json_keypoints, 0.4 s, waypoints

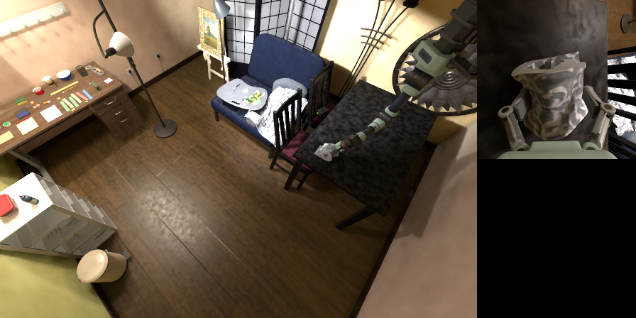R 95 -350 812, -17 -49 -85, -71 -54 45, 88. Base. Camera 978 -1158 2246, -51 2 -86, 6 100 -1
{"arm": {"points": [115.0, -290.9, 914.1, 133.0, -320.6, 787.1, 56.2, -379.2, 836.1]}, "base": [0.0, 0.0, 0.000]}

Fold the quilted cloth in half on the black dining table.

{"arm": {"points": [98.1, -308.5, 939.0, 123.9, -327.4, 811.3, 45.7, -391.0, 850.8]}, "base": [-0.1, -0.1, 0.000]}
